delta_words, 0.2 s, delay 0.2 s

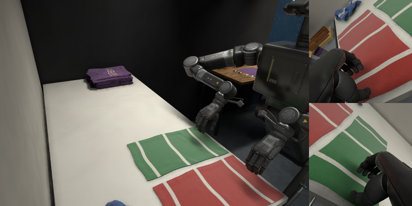R 280 575 863, -3 100 -2, -88 -4 -47, 44, tips 15 17 124, 21 76 125, 4 77 126, -13 76 122, -28 79 109. L 410 568 610, -2 100 -1, 88 3 47, 44, tips 15 -17 124, 21 -76 125, 4 -76 125, -13 -77 122, -27 -79 109. Base. Camera 1442, 1 45 89, 100 -2 0

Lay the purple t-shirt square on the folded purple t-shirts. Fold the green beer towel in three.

R down 1 near 3 cw 1 tipright 1 open 1t500500500i500500500m500500500r500500500l500500500 L right 3 down 7 away 4 cw 1 open 1t500500500i500500500m500499500r500500500l500500500 B500500500
